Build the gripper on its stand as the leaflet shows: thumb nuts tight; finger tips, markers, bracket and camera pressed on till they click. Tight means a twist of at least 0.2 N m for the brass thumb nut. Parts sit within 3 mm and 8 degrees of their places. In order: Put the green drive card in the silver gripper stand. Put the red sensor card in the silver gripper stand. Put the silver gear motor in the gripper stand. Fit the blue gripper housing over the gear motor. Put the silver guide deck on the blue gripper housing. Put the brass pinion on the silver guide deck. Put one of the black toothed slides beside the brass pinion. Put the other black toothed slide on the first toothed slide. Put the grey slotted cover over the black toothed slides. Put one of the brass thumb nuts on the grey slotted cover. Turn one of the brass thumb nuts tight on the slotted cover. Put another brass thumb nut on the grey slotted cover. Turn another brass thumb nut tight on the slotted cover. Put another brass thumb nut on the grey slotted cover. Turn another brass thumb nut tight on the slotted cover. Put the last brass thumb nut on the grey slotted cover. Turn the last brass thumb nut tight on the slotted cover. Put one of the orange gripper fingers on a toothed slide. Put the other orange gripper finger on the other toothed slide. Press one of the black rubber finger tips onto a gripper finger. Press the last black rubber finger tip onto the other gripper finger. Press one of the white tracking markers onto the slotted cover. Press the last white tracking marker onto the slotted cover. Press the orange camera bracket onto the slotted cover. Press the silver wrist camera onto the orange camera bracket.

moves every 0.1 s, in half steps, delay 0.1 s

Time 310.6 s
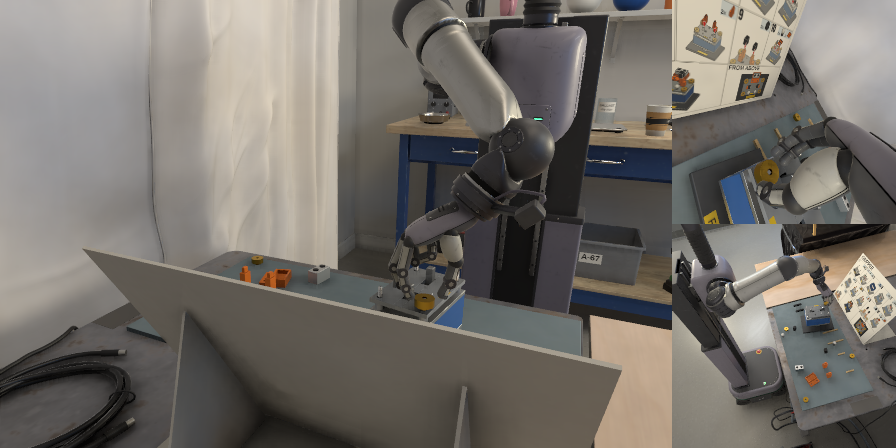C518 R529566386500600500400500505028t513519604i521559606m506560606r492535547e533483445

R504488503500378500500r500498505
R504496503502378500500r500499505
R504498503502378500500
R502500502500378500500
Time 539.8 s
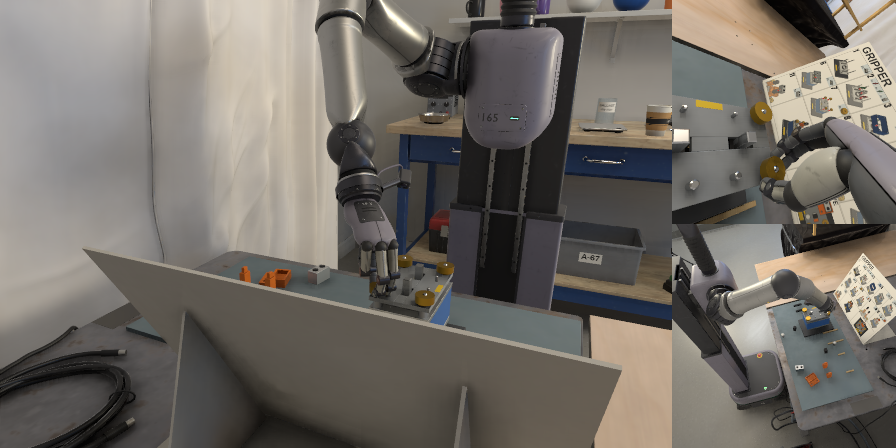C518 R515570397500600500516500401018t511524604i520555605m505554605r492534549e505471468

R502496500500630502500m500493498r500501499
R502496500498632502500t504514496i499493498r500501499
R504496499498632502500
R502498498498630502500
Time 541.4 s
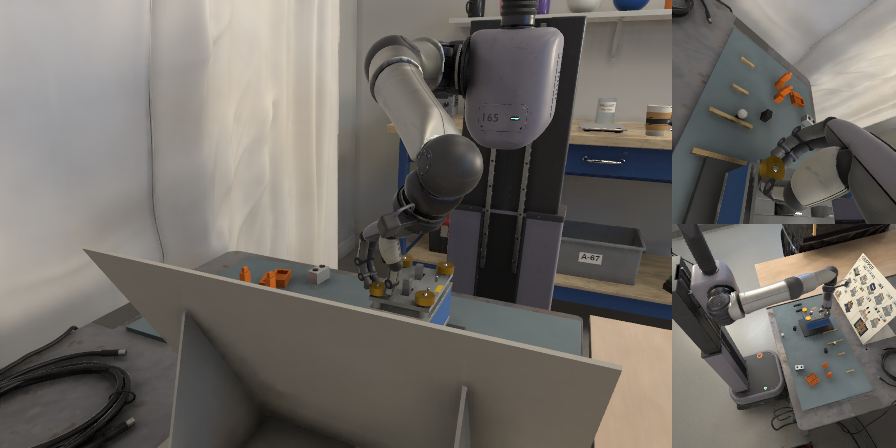C518 R515570397500600500444500583020t512523604i520557605m505556605r492536547e523500447

R502498502500500500500
Ri500501500
Rt500499500i500499500m500501500
R500498500500498500500t501498500i500499500m500502500r500499504
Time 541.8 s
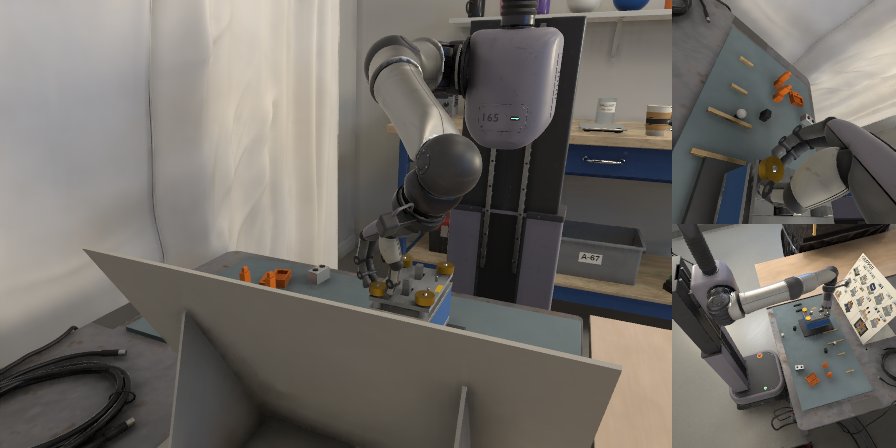C518 R515570397500600500444500583025t512521604i520559605m505558605r492535548e523500447

R500490500500482500500i500501500
R502482500500460500500m500501500r500499505
R502474500500426500500r500499504
R502472502500398500500r500500504
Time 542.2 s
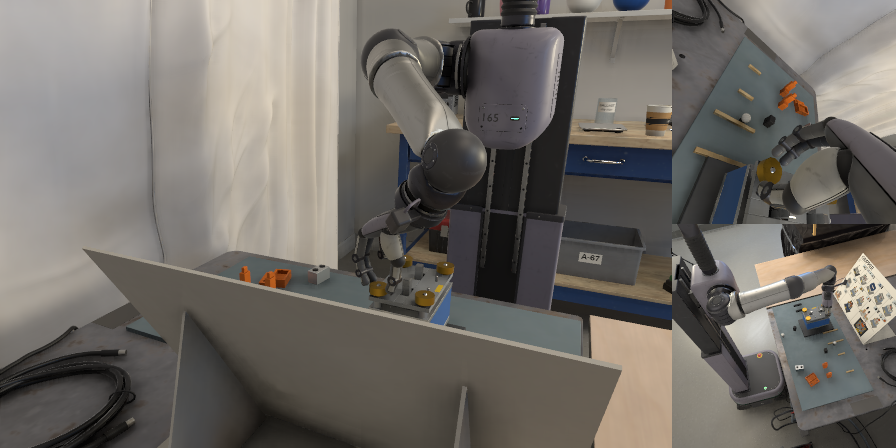C518 R515569397500600500432500574028t513519604i520559605m505560605r492534552e522498448

R502476502500380500500
R503486505500372500500
R503494505500370500500
R504498503500370500500e439458559
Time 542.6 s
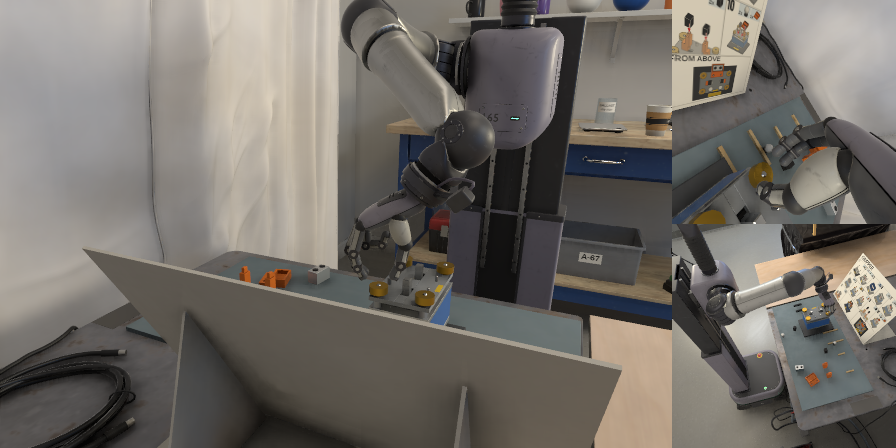C518 R515565397500600500401500511028t513519604i520560605m505560605r492534555e514485454

R504498503500370500500
R504498503500372500500
R503498505500372498500
R503500505500370498500
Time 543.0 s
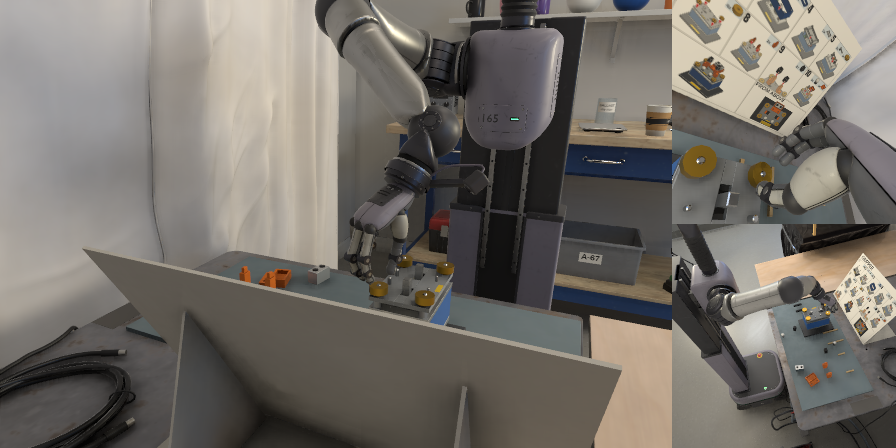C518 R515565397500600500423500437028t513519604i520560605m505560605r492534555e503478465

R502500502500372500500
R502500502500374500500e482478537
R502500500500396500500
R504506499498424498500e565440462
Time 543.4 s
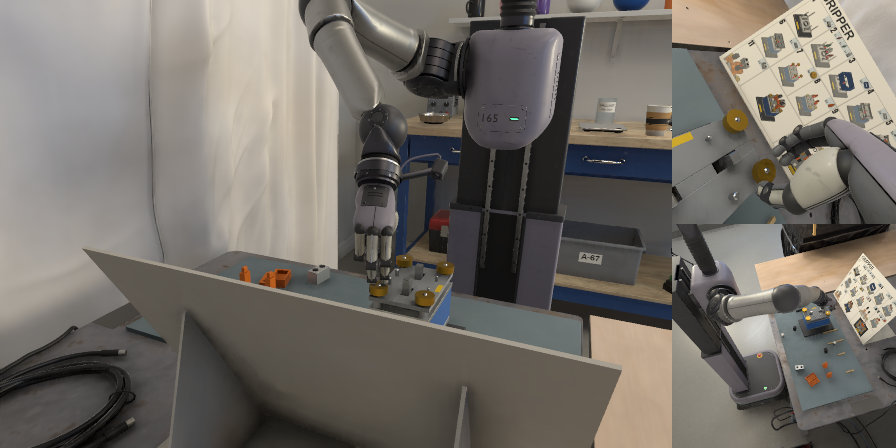C518 R515566398500600502489502401028t513519604i520560605m505560605r492534555e496475475

R499504494496448499500e610430431
R497500495498458502500
R495496493496460501500
R498502500500460500500
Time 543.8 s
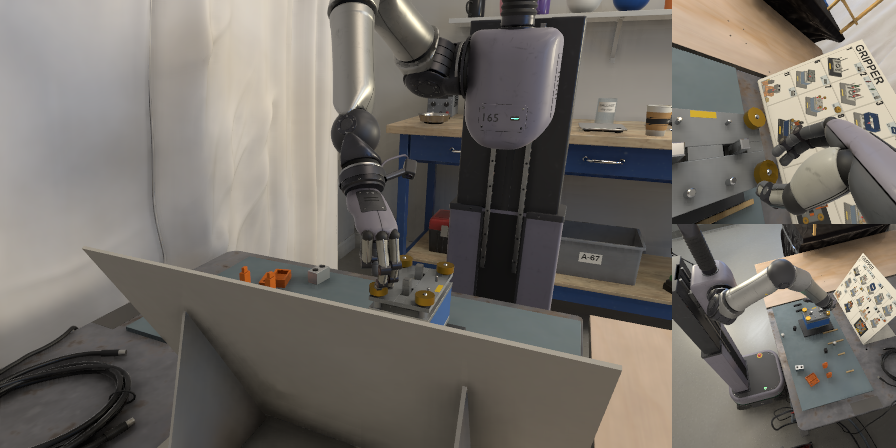C518 R515567397499600500523500403028t513519604i520560605m505560605r492534555e510465466

R500510502500456498500
R502516502500450500500
R504520501500450500500
R502514500502466500500
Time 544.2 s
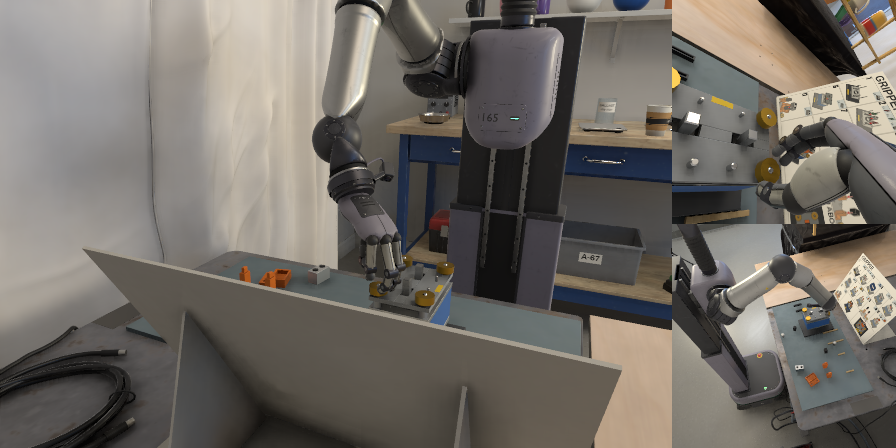C518 R515569398500600500549500413028t513519604i520560605m505560605r492534555e517467460

hold
hold
hold
R502500502
R502502500t500503500i500497500m500496500
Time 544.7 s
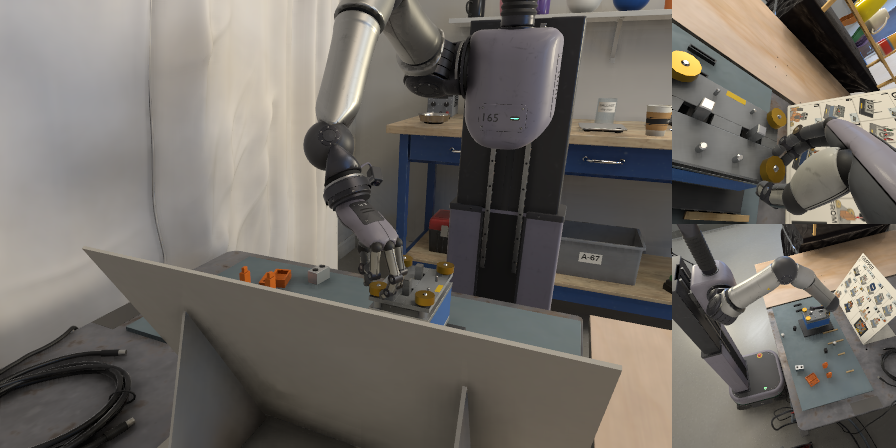C518 R515570398500600501559500419028t513519604i520560605m505560605r492534555e517470458

Rt500504500m500495500
Ri500497500m500495500
Rt500504501i500497501m500495500
Rt500499500i500497500m500500499
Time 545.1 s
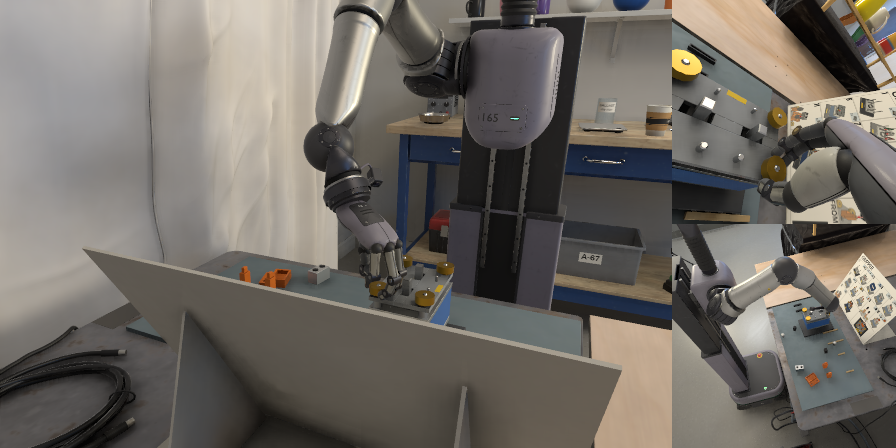C518 R515571397500600501559500419022t513522604i520557605m505556606r492534555e517470458

Ri500496500
Rt500504499i500498500m500497499
Rt501511497i499496498m500493498r500500498
R502498502500502500500i499496499
R502498502500520500500t501511497i499495498m500493498r500500497
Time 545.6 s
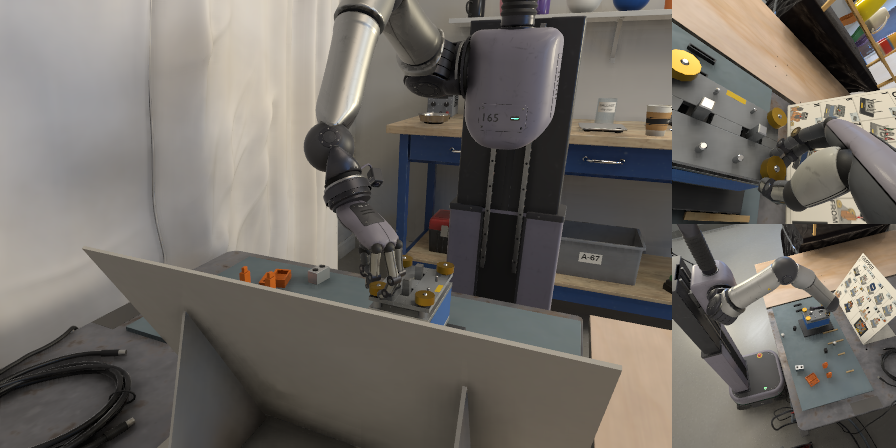C518 R515571397500600501558500419019t513523604i520555605m505555605r492534555e517470458

R502498502498538500500t501511498i499494499
R502498502498546500500t501511497r500500498e486484520
R504498503500546500500r500500498
R502498500500542502500i499494498m499493497r500500498
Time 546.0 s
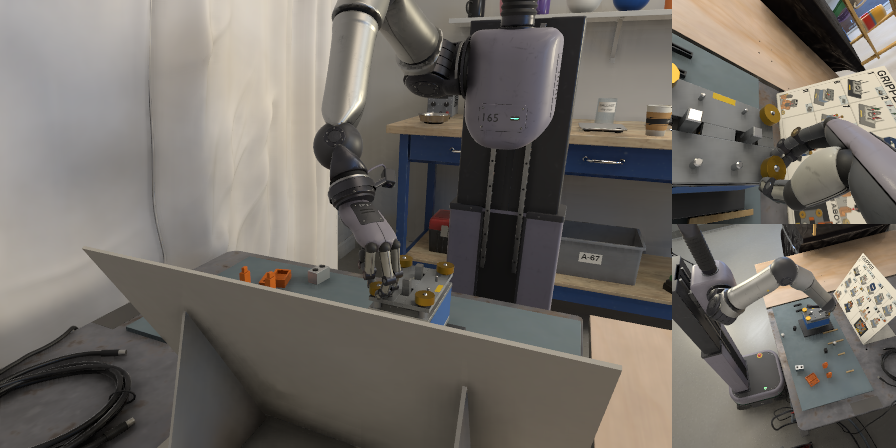C518 R515571397501600500540499408019t512524604i520555605m506555605r492534552e515468460

R505502503502540500500t502512497m499492497r500500498e427520548
R507502506502538498500r500500498
R503500505502544498500m500493498r500500498
R499498504502568500500t505515496m500492497r500501498
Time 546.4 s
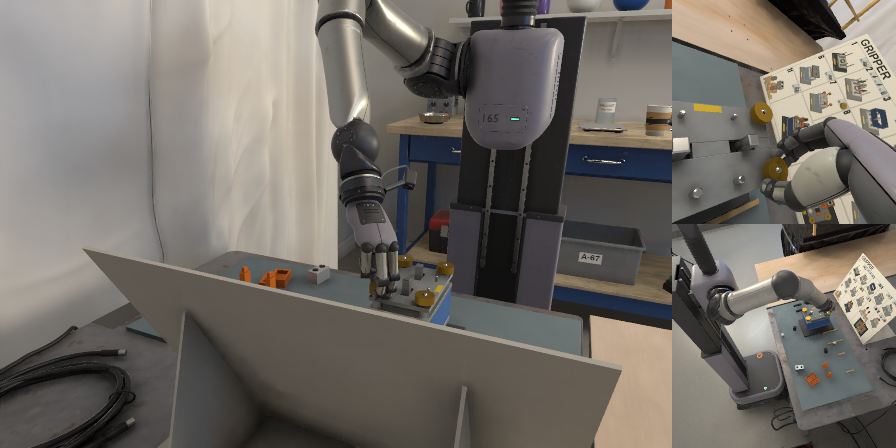C518 R515571398501600501517500401018t510524604i520554605m505555605r492534550e504471468

R500498502500594502500t506515495i499493498m500490496r500501498e459564520
R502498500497614504500i499491498m500489496
R502498498495616503500t503514496r500501499
R504498499496600501500
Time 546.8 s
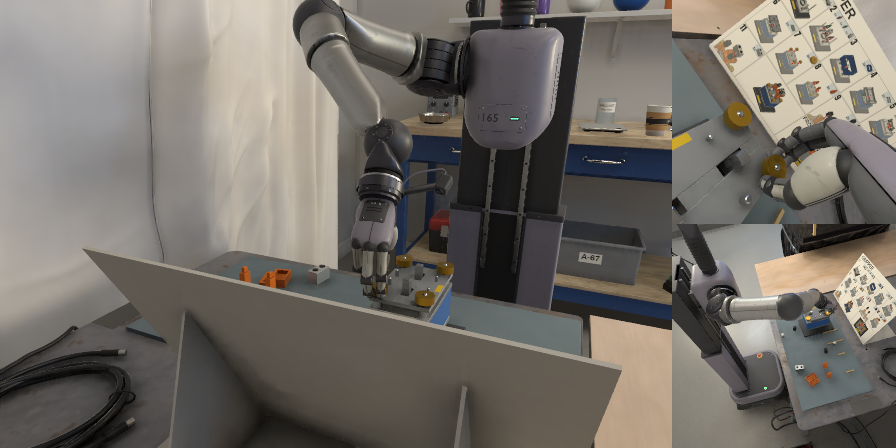C518 R515571398500600501462501408018t513525604i520556605m505555605r492535547e493483474

R504498501498578502500
R504498501500548502500
hold
hold
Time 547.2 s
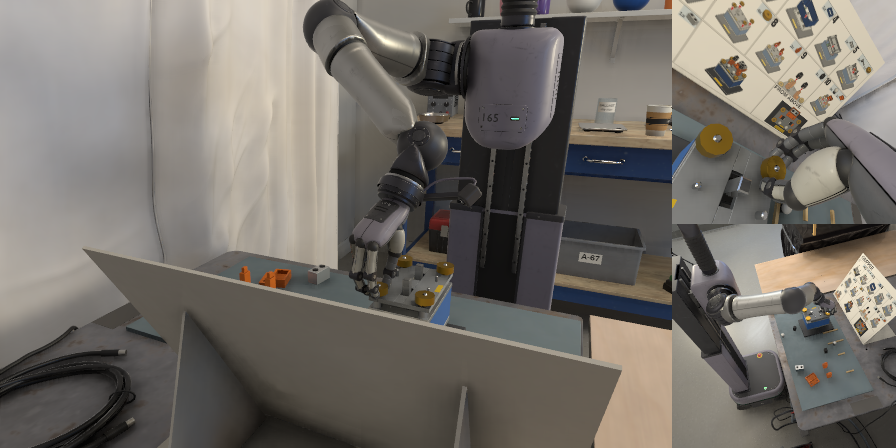C518 R515571397500600500427500432018t511524604i520555605m505554605r492536547e498485467

hold
hold
R502498502500512500500t505524491i498489496m499486494
R502498500500528500500t506530486i497485494m499483491
R502498500500548500500t507531485
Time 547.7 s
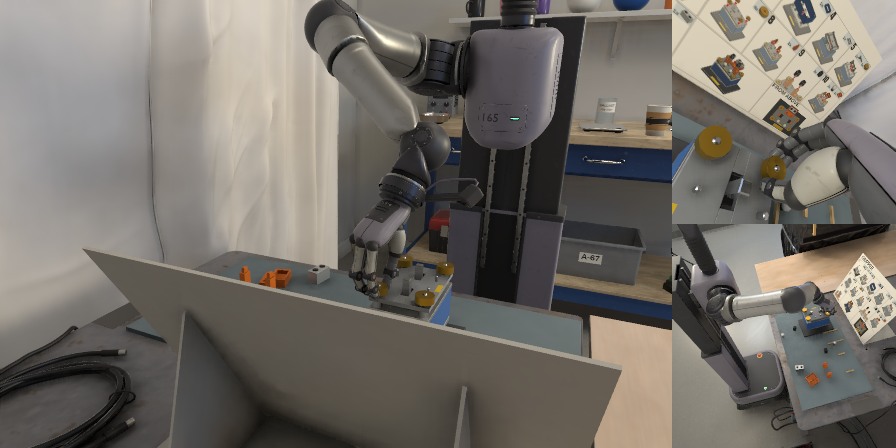C518 R515571397500600500425500434017t511524604i520555605m505554605r492536547e499485466

R504498501500560500500t507532485i497484494m499482491
R504498499500558500500e524518472
R504498499500548500500t508532485
R502498500500530500500
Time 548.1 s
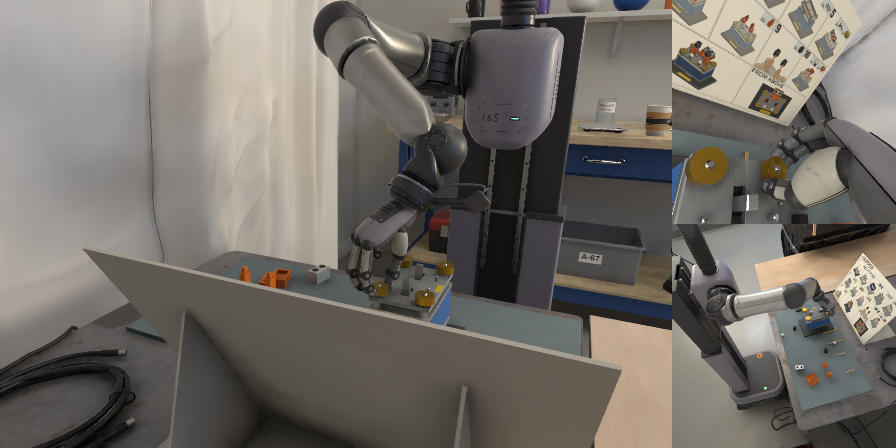C518 R515571397500600500408500460016t509525604i520554605m504554605r492536547e503487462

hold
Rt512532485
hold
hold
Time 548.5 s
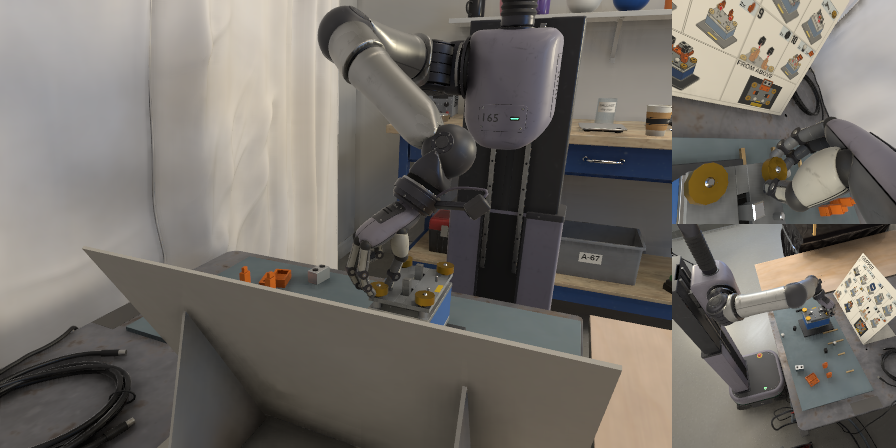C518 R515571397500600500404501472016t508525604i520553605m503554605r492536547e505488460

R502496500500532502500
R502496500500560502500
R502498500500556502500t513532484
hold
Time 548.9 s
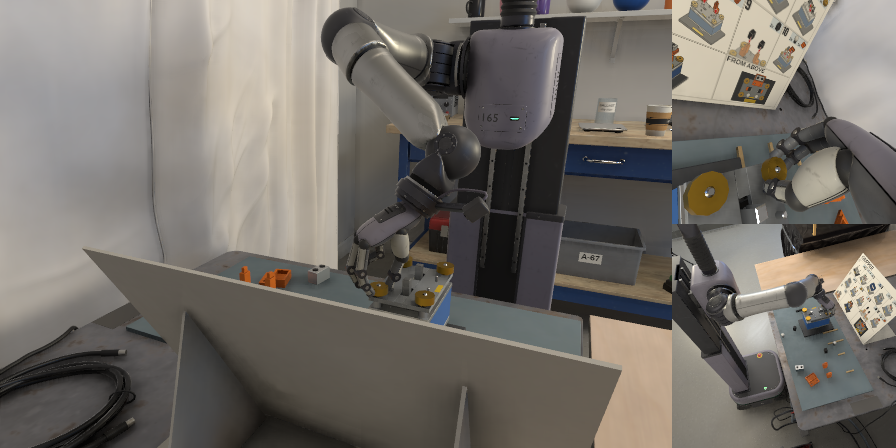C518 R515571397500600500401500487016t508525604i520553605m503553605r492536547e507490458

hold
hold
Rt514531485i497483494m502485493
R502496498500504500500
R501496496500524500500
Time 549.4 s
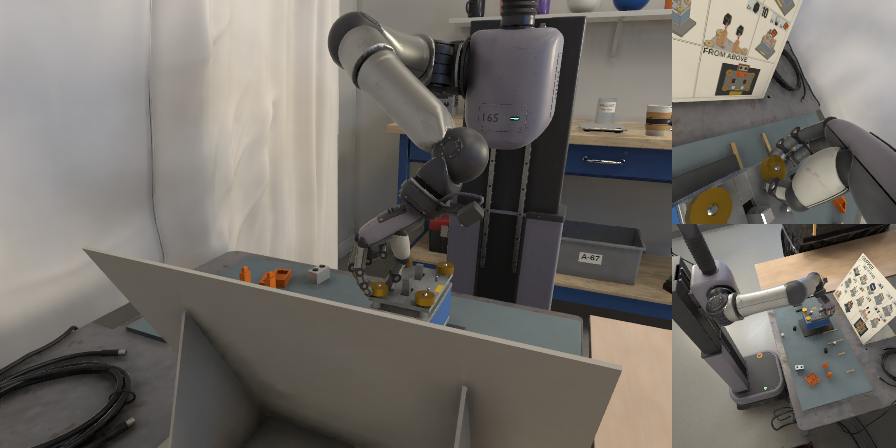C518 R515571397500600500400500501014t508526603i521554605m503551604r492536547e509491456

R501498494500542500500t514531485i496482493m500485492
R501498494498538500500
R503498495498522500500t516532484
hold
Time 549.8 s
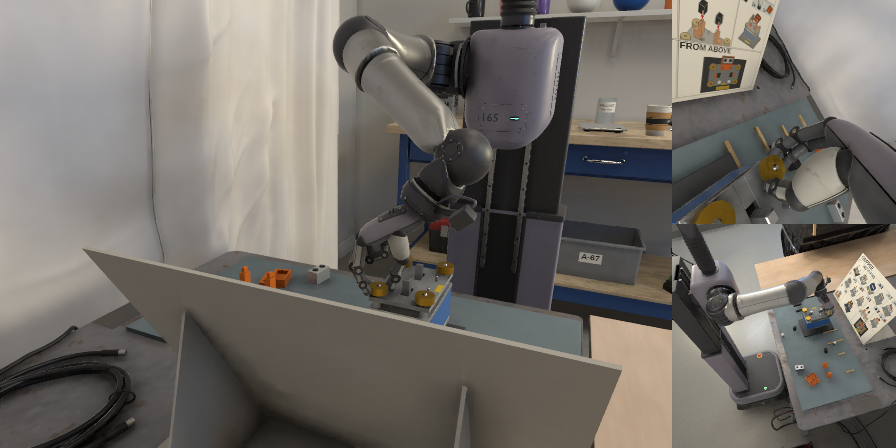C518 R515571398500600501402500518014t507526603i522554605m506552605r492536547e511493454

hold
Rt518532484i494481492m498484491
R501498494500506500500
R501498494500524500500
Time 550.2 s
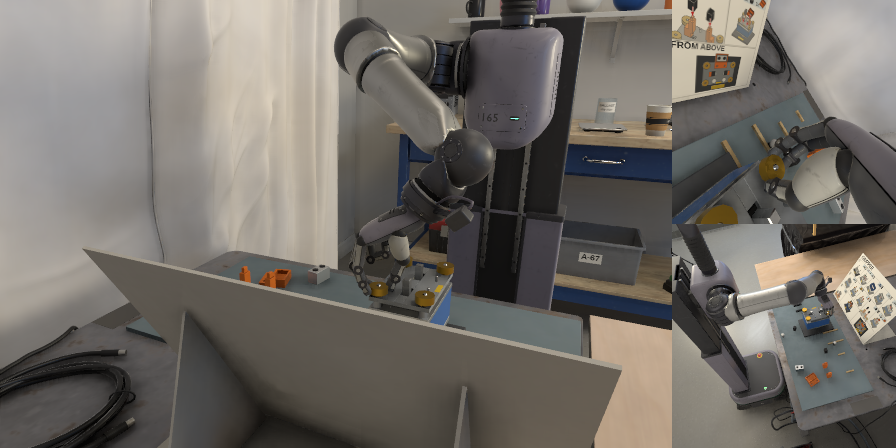C518 R515571398500600500402500521014t507526603i522554605m505552605r492536547e511493454

R501496496500542500500t519533483i498481492m503488494
R500496498500540500500
hold
R500498498t509532484i496481492m501485492
